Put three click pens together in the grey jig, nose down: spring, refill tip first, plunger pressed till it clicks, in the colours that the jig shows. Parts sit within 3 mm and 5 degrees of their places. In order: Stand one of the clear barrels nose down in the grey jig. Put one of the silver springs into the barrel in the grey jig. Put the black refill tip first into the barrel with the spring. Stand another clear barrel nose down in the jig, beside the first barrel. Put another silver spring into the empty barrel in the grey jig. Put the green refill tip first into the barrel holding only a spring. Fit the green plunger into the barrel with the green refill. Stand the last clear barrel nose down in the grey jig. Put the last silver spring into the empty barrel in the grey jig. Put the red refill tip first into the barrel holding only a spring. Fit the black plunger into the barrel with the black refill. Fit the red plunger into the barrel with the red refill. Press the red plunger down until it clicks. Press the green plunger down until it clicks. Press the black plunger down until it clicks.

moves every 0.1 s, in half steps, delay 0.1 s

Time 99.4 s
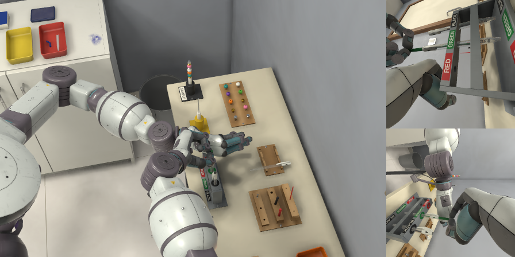C554 R499819454579559520479495598000t524546634i527569636m509554590e497775310 L522835479587523544451550571007t521461653i524423655m509446593e367839539

Re499494502
Le501494503
hold
hold
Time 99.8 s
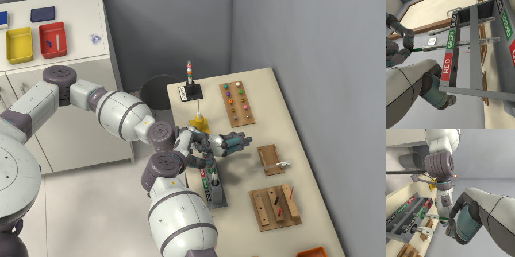C554 R499819454579559520479495598000t524546634i527569636m509554590e497774310 L522835479587523544451551571007t521461653i524423655m509446593e367839539

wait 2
R500502500
R500506500
R500510500
R500512500
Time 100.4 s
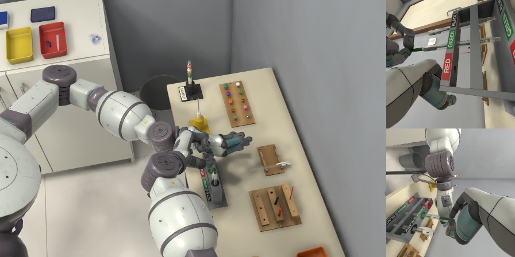C554 R499820454579559520479495598000t524546634i527569636m509554590e497775310 L522835479587523544451550571007t521461653i524423655m509446593e367839539

R500512500
R500512500
R500512500
R500512500
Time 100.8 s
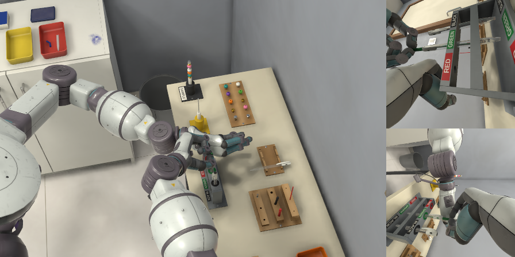C554 R499822454579559520479495598000t524546634i527569636m509554590e497777311 L522835479587523544451550571007t521461653i524423655m509446593e367839539

R501512498
R501508498
R500504500
hold
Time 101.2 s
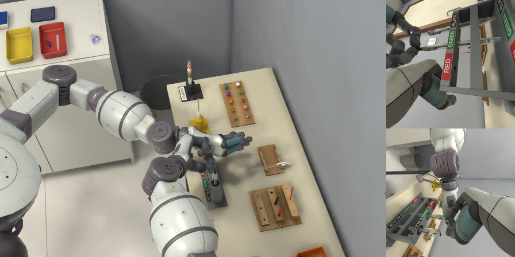C554 R499825454579559520479495598000t524546634i527569636m509554590e497779310 L522835479587523544451550571007t521461653i524423655m509446593e367839539

hold
hold
Rt500502498i501497498m500500499
Ri501496498m500500497
R503500499501500503500m500500496
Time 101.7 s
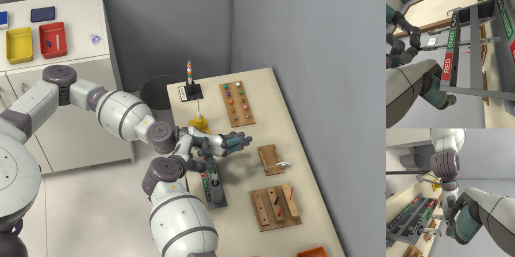C554 R499825454579559520479495598000t524547633i528568636m509554589e497779311 L522835479587523544451550571007t521461653i524423655m509446593e367839539

R503500499500500504500m500500496
R503500499500500504500t500502500i500497499
R502500501500500504500i500498499
R504500502501500507500
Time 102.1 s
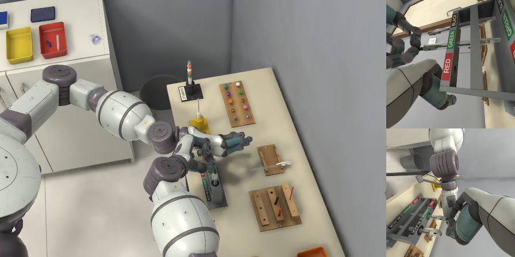C554 R500825454577561520480494598000t524546633i527568636m509554585e497779310 L522835479587523544451550571007t521461653i524423655m509446593e367839539

hold
R504498500499500506500
R504498500500500504500
R504498502500500504500
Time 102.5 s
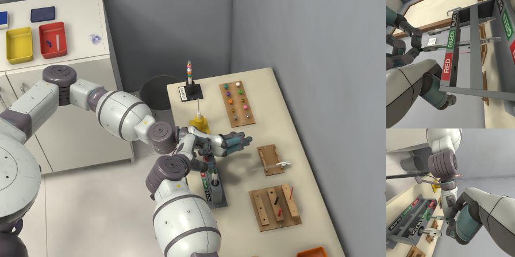C554 R500824454574564520480493598000t524547633i527568636m509554585e497778309 L522835479587523544451550571007t521461653i524423655m509446593e367839539

R502502501500500504500
hold
R503500499501500503500
hold
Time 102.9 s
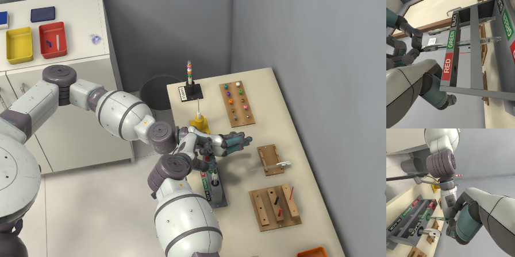C554 R500825455573566520480493598000t524547633i527568636m509554585e497778309 L522835479587523544451550571007t521461653i524423655m509446593e367839539

hold
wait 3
Ri501497498
R503500499i501496498
R504498500m500500499
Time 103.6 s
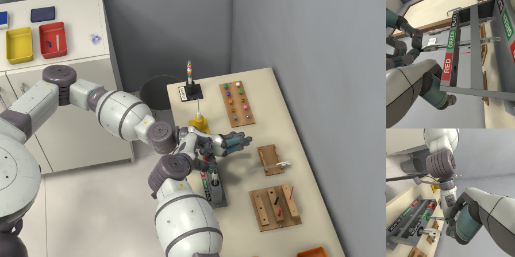C554 R501825454572566520480492598000t524547633i528568636m509554585e497778309 L522835479587523544451550571007t521461653i524423655m509446593e367839539

R504496502i500497498
R502494501
R503494499
hold
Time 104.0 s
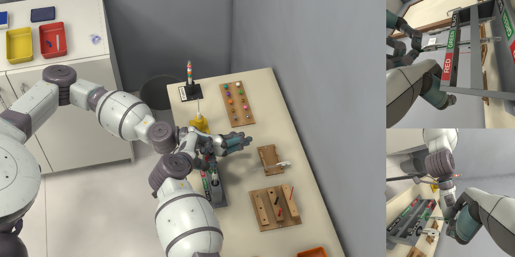C554 R501824455572566520480493598000t524547633i527568636m509554584e497777309 L522835479587523544451550571007t521461653i524423655m509446593e367839539

R500498500m500500501
R500498500
R500496500
Re498486499
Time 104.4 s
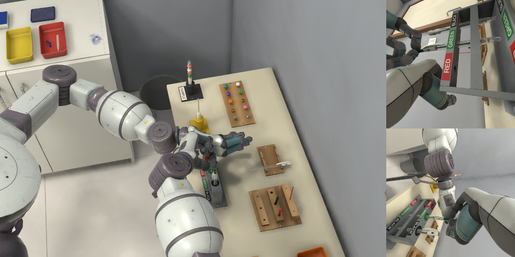C554 R501823455572566520480493598000t524547633i527568636m509554585e497777309 L522835479587523544451550571007t521461653i524423655m509446593e367839539

R500498500
R500498500
hold
hold
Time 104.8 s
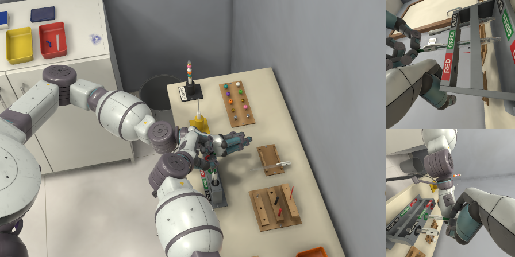C554 R501823455572566520480492598000t524547633i527568636m509554585e496775309 L522835479587523544451550571007t521461653i524423655m509446593e367839539

hold
R500500500499500502500
hold
R500500500499500502500
R502500501
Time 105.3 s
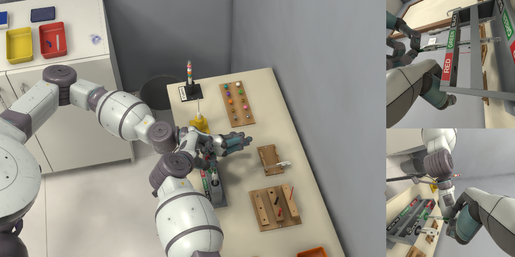C554 R501823454572567520480493598000t524547633i527568636m509554585e496775309 L522835479587523544451550571007t521461653i524423655m509446593e367839539

R502498501499500502500
hold
R500500500500500504500
hold
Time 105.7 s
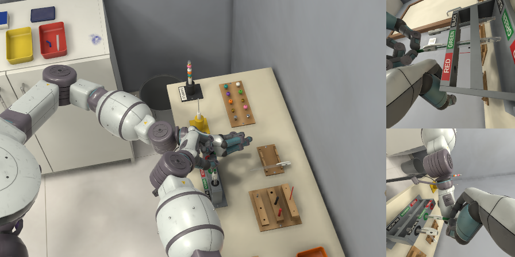C554 R501823455571568519480493598000t524547633i527568636m509554585e496775309 L522835479587523544451550571007t521461653i524423655m509446593e367839539

R502498501498500504500
R502496501498500504500
R502494501498500504500
R502494501
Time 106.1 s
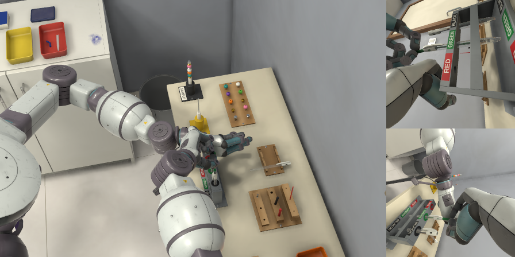C554 R501822455569570519480493598000t524547633i527568636m509554585e496773309 L522835479587523544451550571007t521461653i524423655m509446593e367839539

R502492501499500502500
R502492501498500504500
R502492501
R502496501499500502500
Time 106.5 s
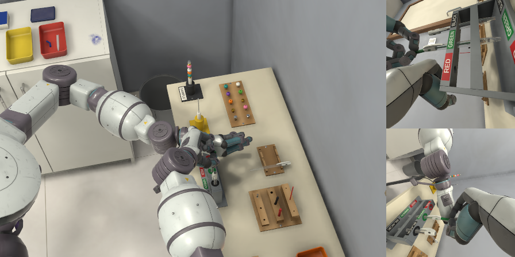C554 R502821455568571518480494598000t524547633i527568636m509554585e496772309 L522835479587523544451550571007t521461653i524423655m509446593e367839539

R502498501499500502500
R502496501
hold
hold
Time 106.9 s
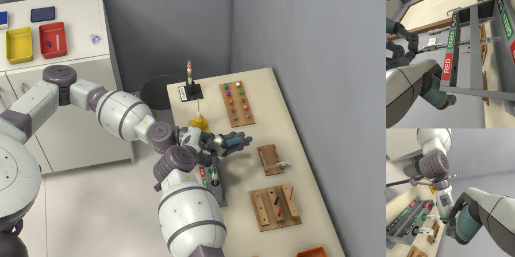C554 R502820455567572518480494598000t524547633i527568636m509554585e496771310 L522835479587523544451550571007t521461653i524423655m509446593e367839539

hold
R500500500499500502500
hold
hold
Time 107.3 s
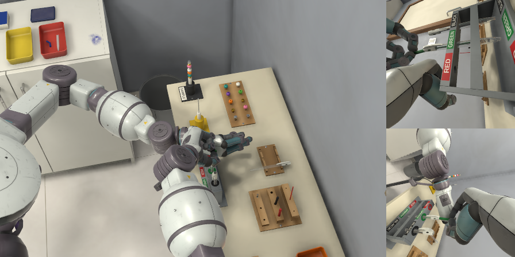C554 R502820455567572517480494598000t524547633i527568636m509554585e496771310 L522835479587523544451550571007t521461653i524423655m509446593e367839539

hold
R500498500499500502500
hold
hold
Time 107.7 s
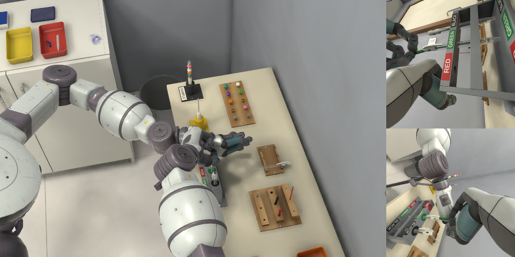C554 R502820455566573517480495598000t524547633i527568636m509554585e496770310 L522835479587523544451550571007t521461653i524423655m509446593e367839539

R500498500499500502500
hold
R500496500499500502500
R500496500499500502500
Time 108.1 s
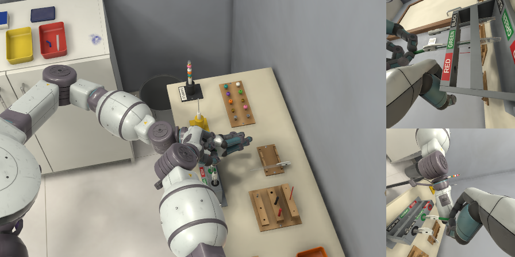C554 R502820455566574517480495598000t524547633i527568636m509554585e496770310 L522835479587523544451550571007t521461653i524423655m509446593e367839539

R500494500498500504500
R500496500
R501494503
R502496501499500502500
